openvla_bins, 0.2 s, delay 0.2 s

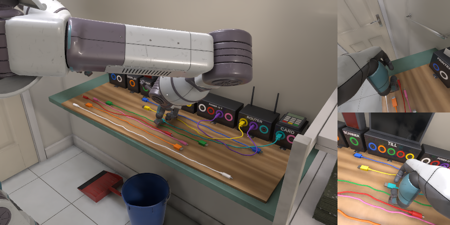R -22 41 1343, -29 74 60, 68 -28 68, 11, tips 24 36 133, 26 81 135, 9 54 92. L -403 -181 1457, 15 70 69, 83 30 -48, 11, tips 24 -36 133, 26 -81 135, 8 -54 93. Base. Camera 730, 0 -86 -51

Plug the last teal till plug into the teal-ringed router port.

128 128 128 128 128 128 24 128 128 128 128 128 128 128 128 128 128 128 128 128 128 128 24 128 128 128 128 128 128 128 128 128 128 128 128
